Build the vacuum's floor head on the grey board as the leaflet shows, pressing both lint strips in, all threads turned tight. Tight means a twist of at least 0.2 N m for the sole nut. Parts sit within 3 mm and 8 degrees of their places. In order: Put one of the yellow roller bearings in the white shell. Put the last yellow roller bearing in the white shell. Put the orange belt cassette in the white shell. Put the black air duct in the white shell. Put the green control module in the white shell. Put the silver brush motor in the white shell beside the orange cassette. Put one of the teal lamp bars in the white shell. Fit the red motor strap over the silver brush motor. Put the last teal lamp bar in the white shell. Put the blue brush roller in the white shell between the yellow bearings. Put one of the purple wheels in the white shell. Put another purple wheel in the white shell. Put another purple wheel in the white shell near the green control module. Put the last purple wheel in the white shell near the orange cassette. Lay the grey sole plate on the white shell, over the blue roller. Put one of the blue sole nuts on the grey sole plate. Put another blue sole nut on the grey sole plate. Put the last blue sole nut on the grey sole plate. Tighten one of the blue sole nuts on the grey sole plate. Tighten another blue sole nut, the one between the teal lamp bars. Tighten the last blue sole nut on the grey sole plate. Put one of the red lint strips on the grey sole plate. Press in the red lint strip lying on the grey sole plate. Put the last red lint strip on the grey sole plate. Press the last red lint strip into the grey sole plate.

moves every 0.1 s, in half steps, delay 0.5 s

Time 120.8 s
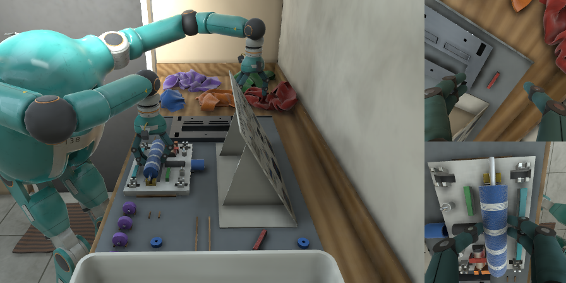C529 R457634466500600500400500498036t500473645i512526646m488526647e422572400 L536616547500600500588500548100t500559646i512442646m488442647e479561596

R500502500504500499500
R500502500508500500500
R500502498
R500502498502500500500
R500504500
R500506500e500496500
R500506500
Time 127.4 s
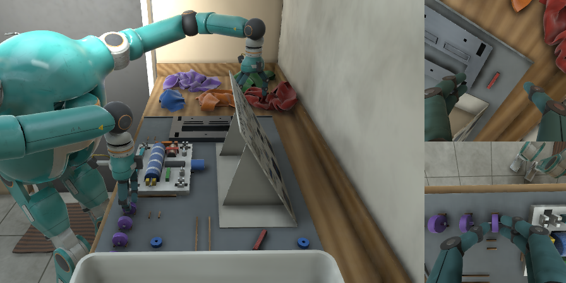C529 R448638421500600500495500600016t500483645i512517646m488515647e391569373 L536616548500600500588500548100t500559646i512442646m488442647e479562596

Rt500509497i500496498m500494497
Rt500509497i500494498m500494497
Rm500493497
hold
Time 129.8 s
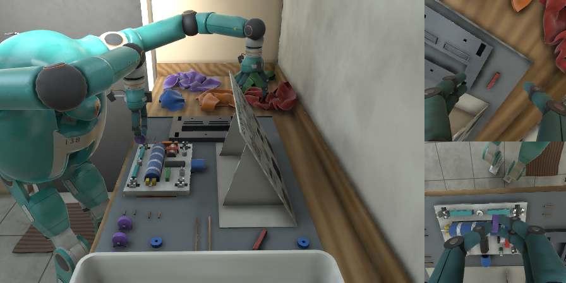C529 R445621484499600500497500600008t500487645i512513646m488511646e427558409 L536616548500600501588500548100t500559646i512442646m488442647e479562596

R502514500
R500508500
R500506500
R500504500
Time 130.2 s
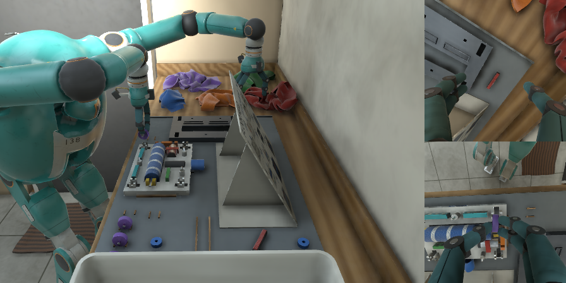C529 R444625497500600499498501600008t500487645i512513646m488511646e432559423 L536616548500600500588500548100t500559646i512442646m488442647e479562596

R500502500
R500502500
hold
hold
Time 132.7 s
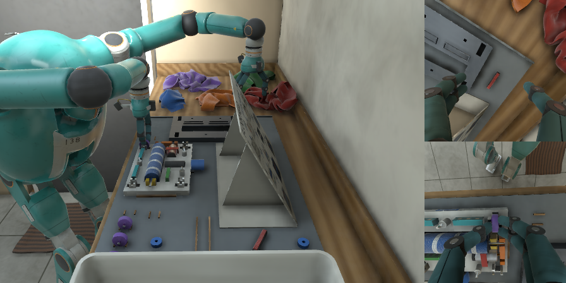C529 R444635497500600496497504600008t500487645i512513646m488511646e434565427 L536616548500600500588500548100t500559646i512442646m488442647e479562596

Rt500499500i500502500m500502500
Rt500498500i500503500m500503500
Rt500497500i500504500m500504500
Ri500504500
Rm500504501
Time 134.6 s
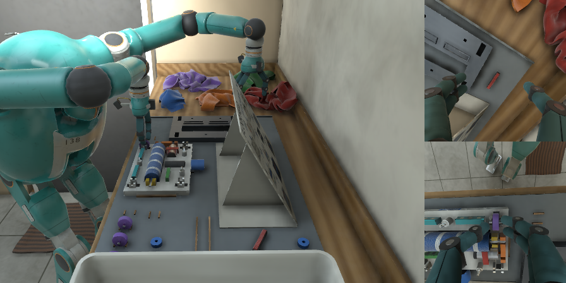C529 R444632497500600496497504600023t500480645i512518647m488523648e434563426 L536616548500600500588500548100t500559646i512442646m488442647e479562596

R502500378e422498414
R502500376500500502500
R502500376
R502502376502502500500
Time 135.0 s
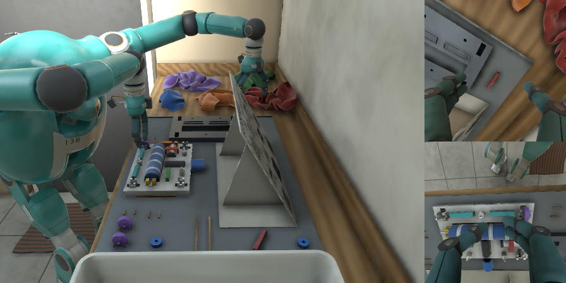C529 R445625476500600497497503600025t500479646i512520647m488522647e425559407 L536616547500600500588500548100t500559646i512442646m488442647e479562596

R504502378
R503504382
R502508394500500500500
R501516412e453504480
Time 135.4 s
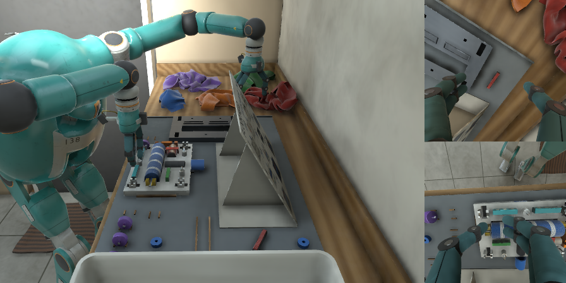C529 R447624449500600498498502600025t500479645i512520647m488521647e408560386 L536616548500600500588500548100t500559646i512442646m488442647e479561596

R501522439e470504487
R501526465e485512493
R501524486e497510497
R501518496e502502500
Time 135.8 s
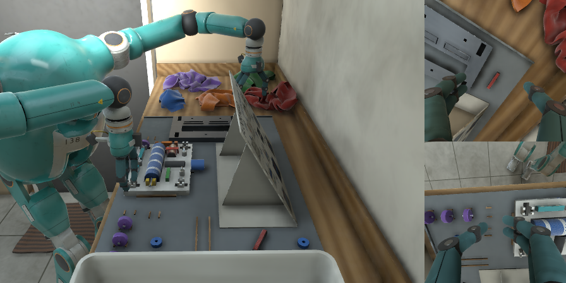C529 R448625422500600500499500600025t500479645i512520647m488521647e391562374 L536616548500600500588500548100t500559646i512442646m488442647e479561596

R500508500e502502500
R500500500500500500500
hold
hold
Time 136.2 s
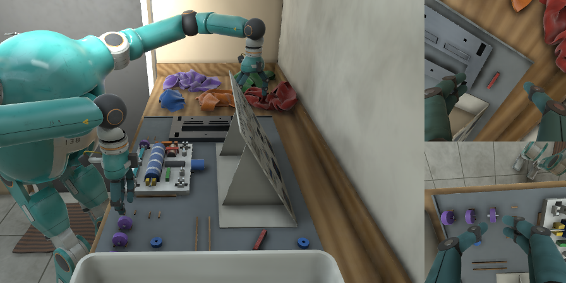C529 R448629408500600500499500600025t500479645i512520647m488521647e384564371 L536616548500600500588500548100t500559646i512442646m488442647e479562596

hold
R500514500500496500500
R498530500500492500500
R498532500
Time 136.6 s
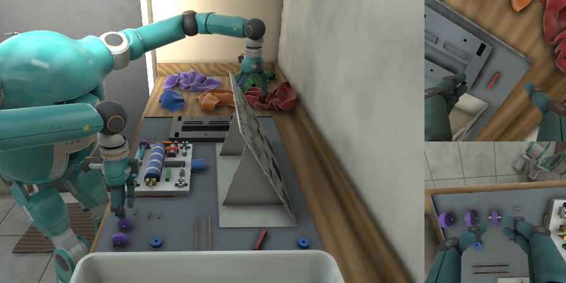C529 R448632407500600500499500600025t500479645i512520647m488521647e384564371 L536616548500600500588500548100t500559646i512442646m488442647e479562596

R500524500
R500514502
hold
hold
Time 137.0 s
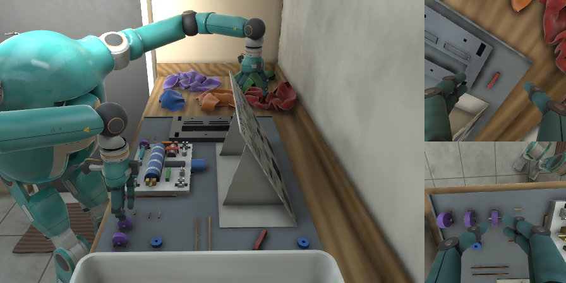C529 R448634407500600500497500600025t500479645i512520647m488521647e384565371 L536616548500600500588500548100t500559646i512442646m488442647e479562596

hold
Rt500505500i500495500m500495500
hold
Rt500505500i500495500m500495500
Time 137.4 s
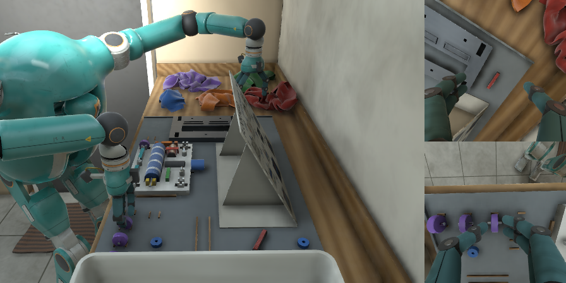C529 R448638407500600500495500600025t500479645i512520647m488521647e384568371 L536616548500600500588500548100t500559646i512442646m488442647e479562596

Rt500505500i500495500m500495500
Rt500505500i500495500m500495500
Rt500505500i500495500m500495500
Rt500501500i500495500m500494500
Rt500503499i500498499m500498499
Rt500507497i500496498m500496498
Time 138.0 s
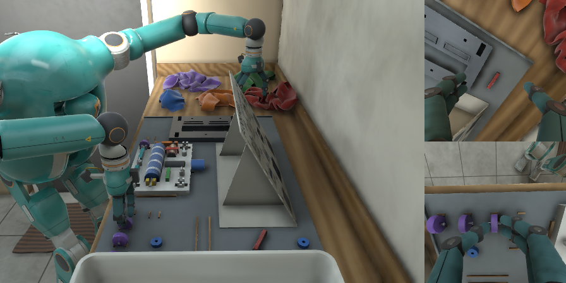C529 R448638408500600500495500600016t500483645i512516647m488516647e384568371 L536616548500600500588500548100t500559646i512442646m488442647e479562596

Rt500511495i500495497m500495497
hold
Ri500493497m500493497
hold
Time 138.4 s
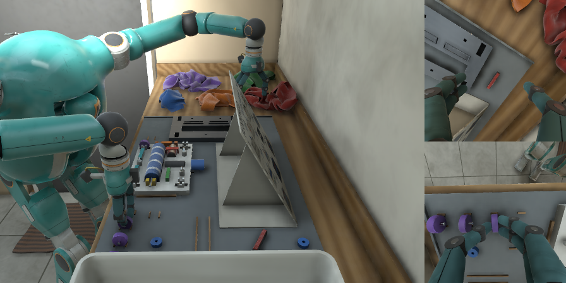C529 R448638408500600500495500600009t500486646i512512647m488512647e384568371 L536616548500600500588500548100t500559646i512442646m488442647e479562596

Rt500509497
hold
R500488500
R500468500
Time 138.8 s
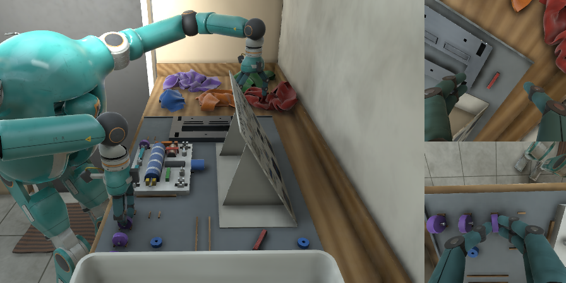C529 R448638407500600500495500600008t500488645i512512647m488512647e384568371 L536616548500600500588500548100t500559646i512442646m488442647e479562596

R499444512
R499426535
R499430563500502500500e525462516
R499452592
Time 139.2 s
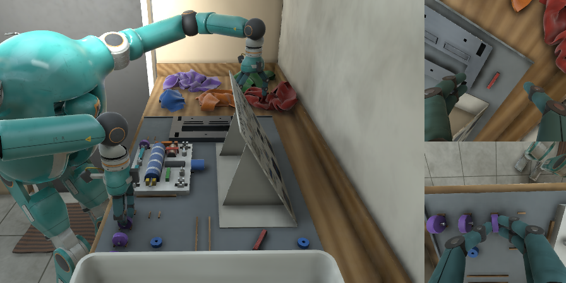C529 R448638408500600500495500600008t500488645i512512646m488512647e384568371 L536616548500600500588500548100t500559646i512442646m488442647e479562596

R497476608500502500500
R497494608
R496508595500502500500
R497516579
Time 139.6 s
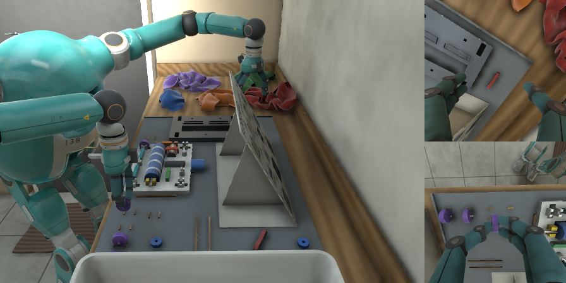C529 R448625413500600500495500600008t500488646i512512646m488512647e385563371 L536616548500600500588500548100t500559646i512442646m488442647e479562596

R498522555502502500500e538504524
R498528528
R498526510
R500522502
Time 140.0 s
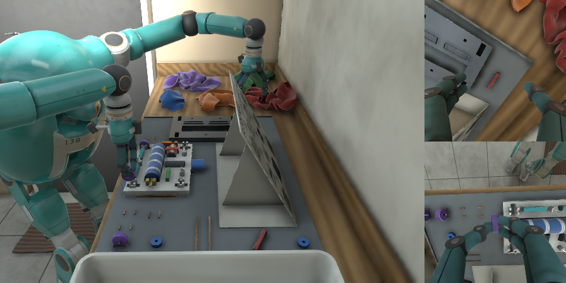C529 R447621435500600499497501600008t500488646i512512646m488512647e396559378 L536616548500600500588500548100t500559646i512442646m488442647e479562596

R500514500
R500508500
R500504500
hold
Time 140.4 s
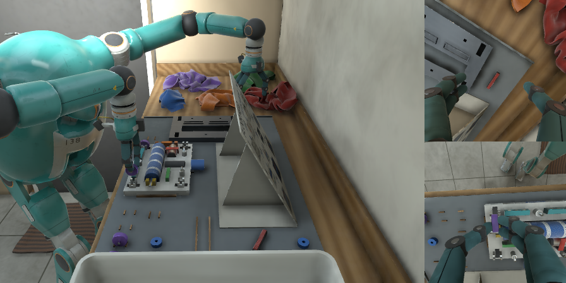C529 R446626445500600500498500600008t500488646i512512646m488512647e405560383 L536616548500600500588500548100t500559646i512442646m488442647e479562596

R500502500
hold
hold
hold
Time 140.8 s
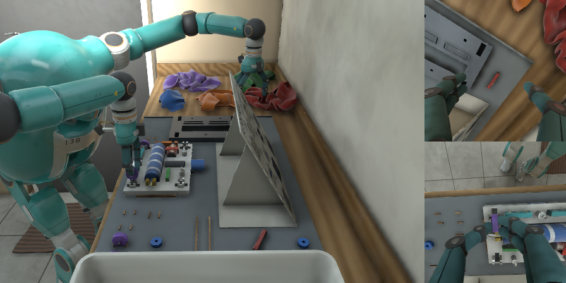C529 R446629445500600500498500600008t500488646i512512646m488512647e405562383 L536616548500600500588500548100t500559646i512442646m488442647e479562596

R498502498508500500500
R497504495514500501500
R497504495510500500500
hold
R500504500
